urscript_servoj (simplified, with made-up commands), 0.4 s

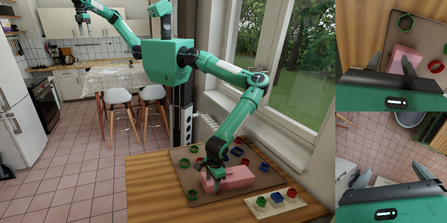R joints 5 128 23 103 -45 104 -154, 397 -419 709, 0 0 -100, 0 100 0, 110. L joints 30 79 -58 86 -99 62 -24, 452 620 100, -1 0 -100, -51 -86 1, 56. Torso joints 854. Base. Camera 996 850 757, -66 -60 -45, -66 75 -2
right: servoj([0.0864, 2.2284, 0.4077, 1.8062, -0.7884, 1.8121, -2.6941])
right: rq_move(0)
left: servoj([0.5229, 1.3720, -1.0188, 1.5065, -1.7309, 1.0897, -0.4210])
left: rq_move(126)
set_torso([0.854])
set_base([0.000, 0.000, 0.0000])

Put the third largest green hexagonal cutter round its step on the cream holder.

right: servoj([0.0882, 2.2281, 0.4077, 1.8069, -0.7878, 1.8130, -2.6934])
left: servoj([0.5881, 1.1927, -1.0224, 1.4571, -1.8621, 1.1621, -0.3524])
set_base([0.000, 0.000, 0.0003])
